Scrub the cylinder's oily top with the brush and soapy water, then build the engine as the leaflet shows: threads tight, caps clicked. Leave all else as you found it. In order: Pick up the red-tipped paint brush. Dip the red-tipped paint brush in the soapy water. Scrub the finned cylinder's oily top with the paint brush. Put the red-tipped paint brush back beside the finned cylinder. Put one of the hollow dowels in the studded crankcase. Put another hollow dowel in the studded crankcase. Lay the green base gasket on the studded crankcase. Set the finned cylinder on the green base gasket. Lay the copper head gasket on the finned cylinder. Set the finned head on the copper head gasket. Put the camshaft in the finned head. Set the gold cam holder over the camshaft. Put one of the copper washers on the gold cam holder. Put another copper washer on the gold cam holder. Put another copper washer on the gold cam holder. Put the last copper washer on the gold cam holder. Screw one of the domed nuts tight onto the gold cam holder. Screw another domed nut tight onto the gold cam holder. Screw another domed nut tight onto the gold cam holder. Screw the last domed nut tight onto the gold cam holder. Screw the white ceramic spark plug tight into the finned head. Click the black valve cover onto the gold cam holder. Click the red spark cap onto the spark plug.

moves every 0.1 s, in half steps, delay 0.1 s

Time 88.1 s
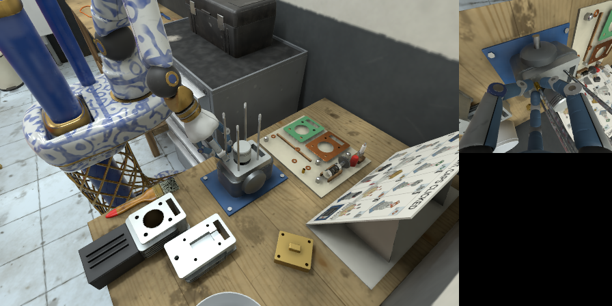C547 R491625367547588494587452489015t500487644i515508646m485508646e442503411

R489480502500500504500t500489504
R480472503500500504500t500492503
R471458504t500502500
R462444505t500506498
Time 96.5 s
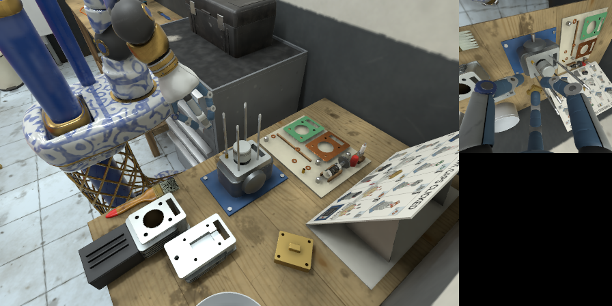C547 R482594368543590495590457491027t500472647i515509647m485509647e421493428

R560392499498490510500t500502499i497498498m503498498
R581404501497488514500t500504498i491495496m508495496
R604426503497484518500t500504500i501500500m499500500
R618452505498482521500t500506499i497498499m503498499
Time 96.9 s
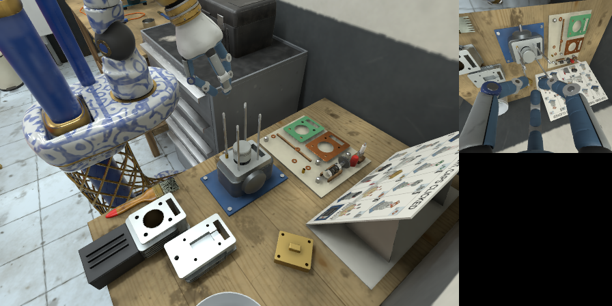C547 R496571368534594496594466498014t500479646i510506645m489506645e420493430

R627488504498480523500t500508497i493496496m508496496
R629520504498480521500t500501500i503502501m497502501
R623550504499480519500t500498502
R612572504500482517500
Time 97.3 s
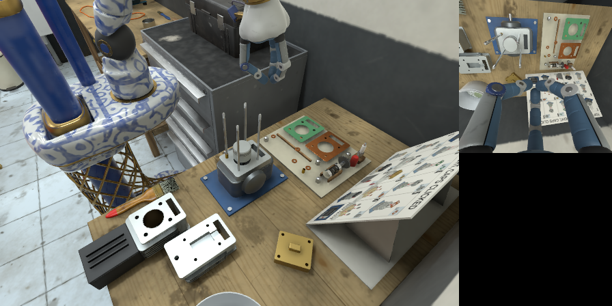C547 R522570369517598498598483512009t500485645i510506644m490505644e446501423

R595590504499484515500
R580602503499486513500m499501501
R563602503501488509500
R551602502502490505500
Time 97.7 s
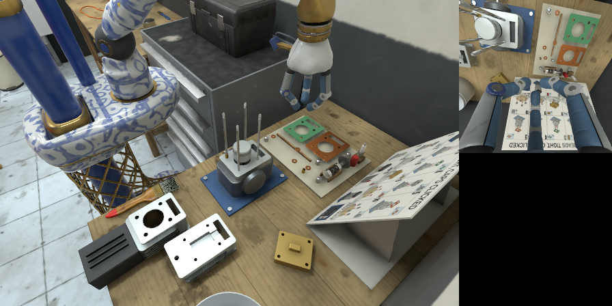C547 R541589370505600499597495523018t500483647i514508646m485508646e468519416

R538598502500492504500
R530594501500494504500
R523590500
R515588499502498501500
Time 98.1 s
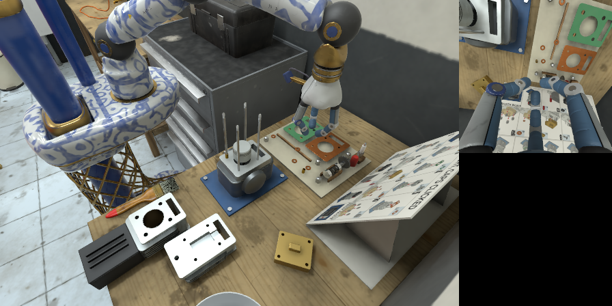C547 R549610370501600500596499528018t500483647i514509646m485509647e479534413

R511586500500498500500
R508582501500498500500
R506566502
R502548501500500500500
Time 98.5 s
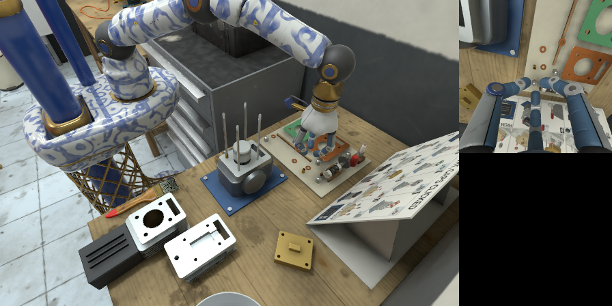C547 R551628370500600501596500529018t500483647i514509646m485509647e483545410

R500534500
R500526500
R500514500
hold
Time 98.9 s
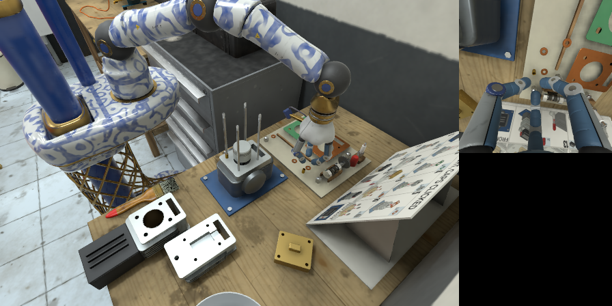C547 R552635370500600500596500529018t500483647i514509646m485509647e485549410

hold
R500500500
R500504500
R496518500
R492534499
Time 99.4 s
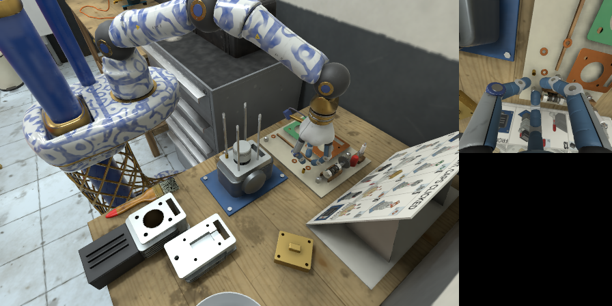C547 R552636370500600500596500529018t500483647i514509646m485509647e485549410

R494542500498498499500
R496540500
R500530500500500500500
R500522500
